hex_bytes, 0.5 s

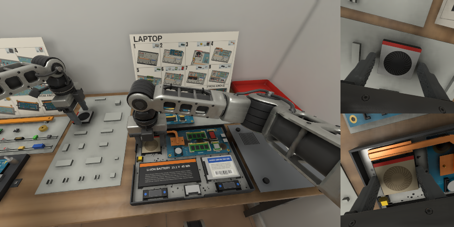R -67 411 257, 0 100 0, 99 0 10, 63. L -367 404 387, 0 100 0, -10 0 99, 72. Base. Head -6 46. Camera 441, 0 72 70, 100 0 0

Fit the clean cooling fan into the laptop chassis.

8008008008008008007848057FC834800800800790800800800800800
